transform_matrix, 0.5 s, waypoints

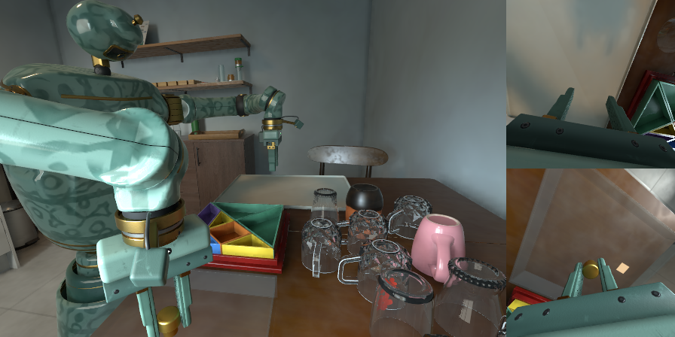R 553 -287 60, -1 0 -100, -55 -84 0, 27. L 496 291 116, 0 0 -100, 20 -98 0, 60. Base. Camera 754 -465 310, -39 89 -25, 92 39 -5
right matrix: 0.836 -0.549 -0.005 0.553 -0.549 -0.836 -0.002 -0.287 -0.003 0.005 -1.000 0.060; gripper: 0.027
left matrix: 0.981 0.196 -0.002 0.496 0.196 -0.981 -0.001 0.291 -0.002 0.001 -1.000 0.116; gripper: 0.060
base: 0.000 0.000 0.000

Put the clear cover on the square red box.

right matrix: 0.840 -0.542 0.002 0.550 -0.542 -0.840 -0.008 -0.271 0.006 0.006 -1.000 0.118; gripper: 0.000
left matrix: 0.982 0.191 -0.010 0.496 0.191 -0.982 0.004 0.291 -0.009 -0.006 -1.000 0.116
